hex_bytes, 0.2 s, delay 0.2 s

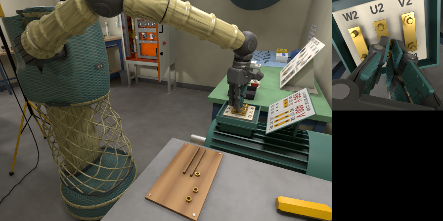R 279 327 718, 0 100 0, -85 0 -53, 8. Base. Camera 420, -1 44 90, 100 3 0

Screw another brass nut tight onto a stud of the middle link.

8008008008007FFCEAFF7800800800
